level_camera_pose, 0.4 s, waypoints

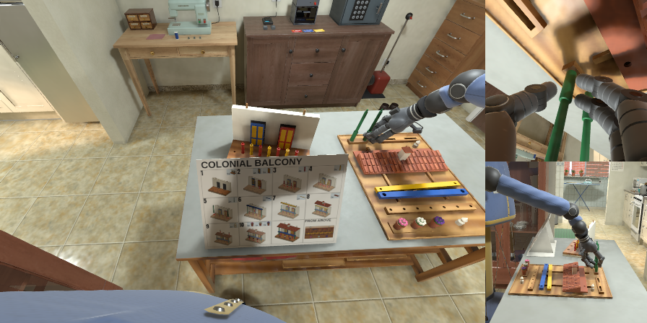R 562 632 707, -28 87 41, -61 17 -78, 24, tips 0 -24 176, 15 22 178, -15 23 178. Base. Camera 1482, 0 76 65, 100 1 0
R641658427472587541439517422024t500500500i500500500m500500500 B500500500

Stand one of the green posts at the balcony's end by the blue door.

R640658427472587541439517422024m500500499
